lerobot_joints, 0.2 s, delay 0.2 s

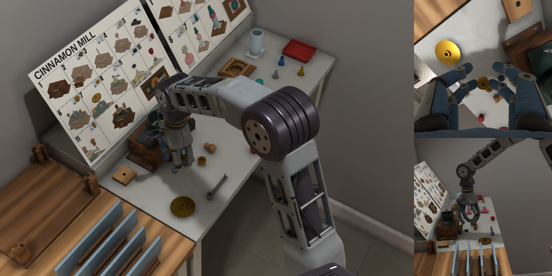R joints 19 21 103 2 55 8, 807 -165 88, 1 2 -100, 88 -48 0, 35, tips 18 -26 146, 18 25 147, -18 18 145, -18 -18 145. Torso joints 314. Camera 252 534 1194, 36 -55 -75, -83 -55 1
{"j1.pos": 19.1, "j2.pos": 20.8, "j3.pos": 103.4, "j4.pos": 1.8, "j5.pos": 55.5, "j6.pos": 8.4, "grip.pos": 28, "thumb_x.pos": 18.1, "thumb_y.pos": -25.7, "thumb_z.pos": 146.3, "index_x.pos": 18.4, "index_y.pos": 25.3, "index_z.pos": 146.8, "middle_x.pos": -18.4, "middle_y.pos": 17.5, "middle_z.pos": 145.3, "ring_x.pos": -18.4, "ring_y.pos": -17.5, "ring_z.pos": 145.2, "t1.pos": 314.4}

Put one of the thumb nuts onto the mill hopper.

{"j1.pos": 18.1, "j2.pos": 23.7, "j3.pos": 96.2, "j4.pos": 1.6, "j5.pos": 60.6, "j6.pos": -17.3, "grip.pos": 28, "thumb_x.pos": 18.1, "thumb_y.pos": -25.8, "thumb_z.pos": 146.4, "index_x.pos": 18.4, "index_y.pos": 25.6, "index_z.pos": 146.9, "middle_x.pos": -18.4, "middle_y.pos": 1.2, "middle_z.pos": 138.9, "ring_x.pos": -18.4, "ring_y.pos": -1.2, "ring_z.pos": 138.8, "t1.pos": 314.4}
